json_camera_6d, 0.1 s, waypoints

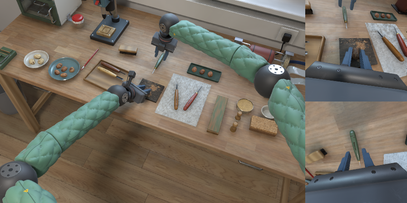R 40 -223 1432, -15 54 83, 91 40 -10, 35. L -32 -56 1338, 53 -16 83, 76 54 -37, 23. Camera 1075, 2 -59 -81
{"right": {"position": [0.040, -0.223, 1.432], "rotation": [0.386, -0.740, 0.551, 0.910, 0.403, -0.096], "gripper": 0.035}, "left": {"position": [-0.032, -0.056, 1.338], "rotation": [0.387, -0.828, -0.405, 0.756, 0.537, -0.374], "gripper": 0.023}}

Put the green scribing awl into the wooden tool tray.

{"right": {"position": [0.037, -0.210, 1.450], "rotation": [0.397, -0.737, 0.546, 0.906, 0.412, -0.103], "gripper": 0.035}, "left": {"position": [-0.033, -0.056, 1.339], "rotation": [0.394, -0.827, -0.402, 0.752, 0.541, -0.376], "gripper": 0.021}}
